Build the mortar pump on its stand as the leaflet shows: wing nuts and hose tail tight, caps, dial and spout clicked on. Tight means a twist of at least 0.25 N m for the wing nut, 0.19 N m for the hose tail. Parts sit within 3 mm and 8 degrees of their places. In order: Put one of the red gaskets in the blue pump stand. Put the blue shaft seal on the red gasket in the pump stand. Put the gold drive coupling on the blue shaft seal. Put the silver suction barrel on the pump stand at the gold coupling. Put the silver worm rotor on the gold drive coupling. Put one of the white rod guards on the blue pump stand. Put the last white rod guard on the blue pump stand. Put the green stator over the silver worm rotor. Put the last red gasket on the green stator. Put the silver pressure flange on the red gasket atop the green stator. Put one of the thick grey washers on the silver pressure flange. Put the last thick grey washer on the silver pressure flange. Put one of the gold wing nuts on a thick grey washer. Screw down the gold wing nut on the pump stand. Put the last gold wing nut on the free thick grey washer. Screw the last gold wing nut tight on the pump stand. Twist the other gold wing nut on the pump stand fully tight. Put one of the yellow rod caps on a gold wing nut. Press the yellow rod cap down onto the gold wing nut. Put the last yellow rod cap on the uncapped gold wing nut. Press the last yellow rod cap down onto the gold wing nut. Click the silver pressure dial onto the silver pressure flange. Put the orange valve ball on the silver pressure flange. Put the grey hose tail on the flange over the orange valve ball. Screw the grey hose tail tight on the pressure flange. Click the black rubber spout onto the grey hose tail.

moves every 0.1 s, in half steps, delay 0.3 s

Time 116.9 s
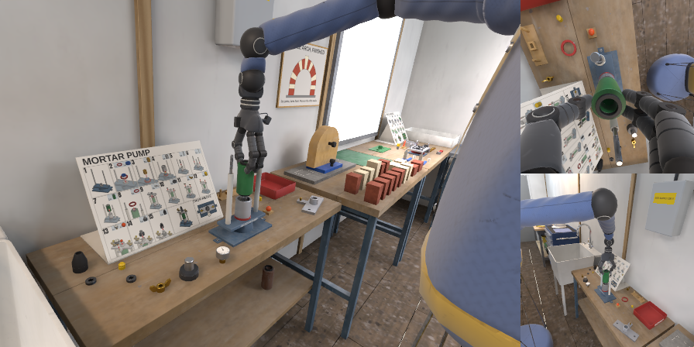C519 R495571478501600499557499418045t500466676i515533678m485534678e590436493

R502494497
hold
hold
hold
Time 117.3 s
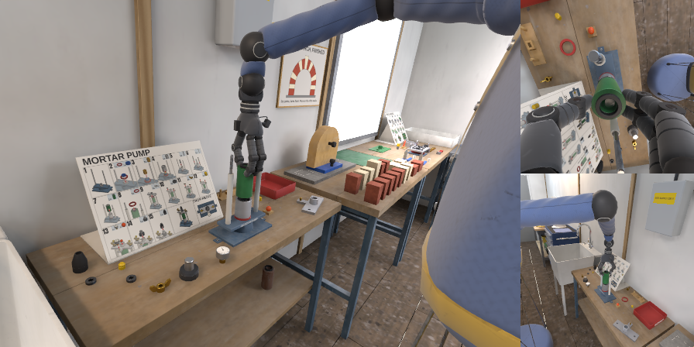C519 R495573477501600499557499418045t500466676i515533678m485534678e589438494

R501494498
R503496499499500502500
R503498499
R501500498
R499502497
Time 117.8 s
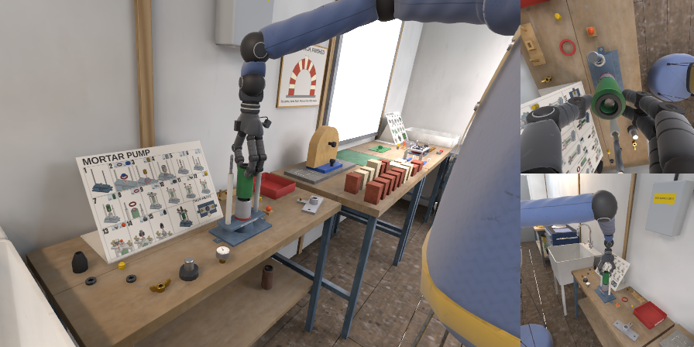C519 R495573478501600499557499418045t500466676i515533678m485534678e590438494

R500504496
R500504496
R500504496
R499504497
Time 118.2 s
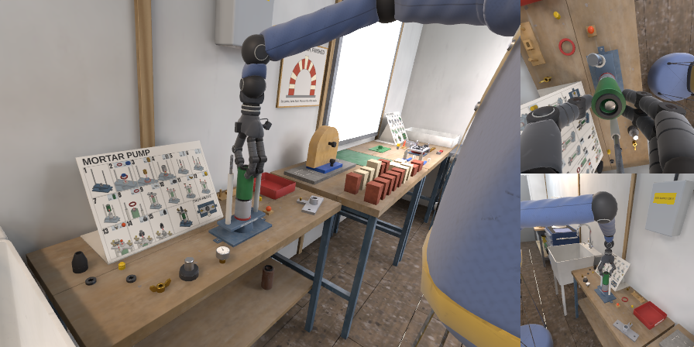C519 R495575478500600498557499418045t500466676i515533678m485534678e590439494

R501500498
R502494497
hold
R499494497
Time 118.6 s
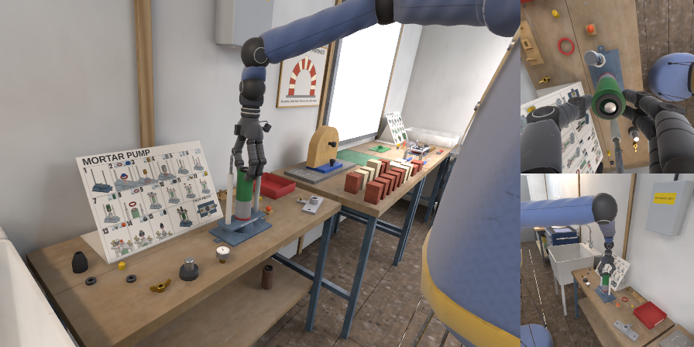C519 R495576478500600499557499418045t500466676i515534678m485534678e590440494

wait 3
R501498498t500514496i500488497m500489497
Rt500504499i500497499m500497499
Rt500499500i500501500m500501500
Rt500498500i500502500m500502500
Rt500497500i500503500m500503500
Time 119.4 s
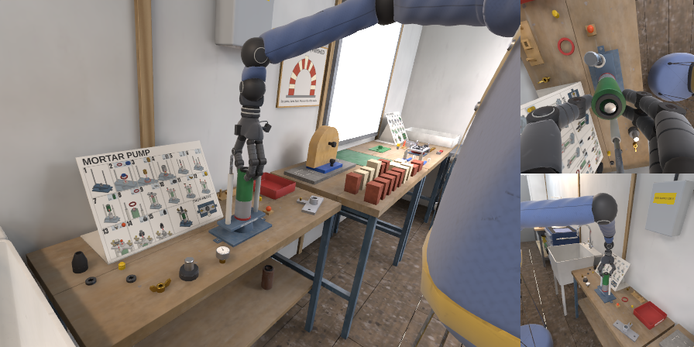C519 R495576478500600499557499418046t500466676i515534678m485534678e590440494

Rt500495500i500504500m500504500
R500496496t500494500i500505500m500505500
R500496496t500496500i500503500m500503500
Rm500501500
hold
